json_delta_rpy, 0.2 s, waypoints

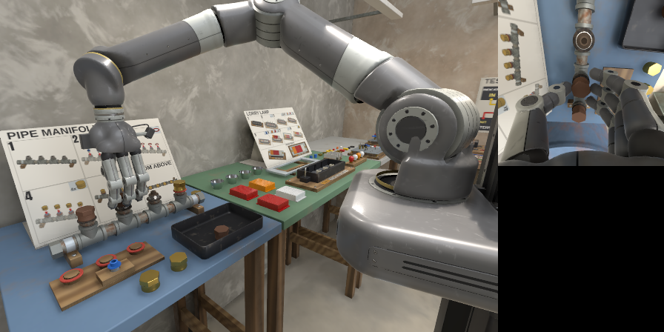R 664 141 968, 0 0 -100, -97 25 0, 33, tips 0 -29 177, 30 23 178, 0 27 179, -30 22 178. Base. Camera 119 510 1199, 45 -85 -27, -88 -47 -1

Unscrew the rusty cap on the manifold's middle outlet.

{"arm": {"position": {"x": -0.6, "y": 0.2, "z": -1.1}, "rotation": {"roll": 0.0, "pitch": 0.0, "yaw": -10.0}, "grip": 0.26, "thumb": {"thumb_x": 0.0, "thumb_y": -4.0, "thumb_z": 0.0}, "index": {"index_x": 0.0, "index_y": 5.0, "index_z": 0.0}, "middle": {"middle_x": 0.0, "middle_y": 4.0, "middle_z": 0.0}, "ring": {"ring_x": 0.0, "ring_y": 5.0, "ring_z": 0.0}}}
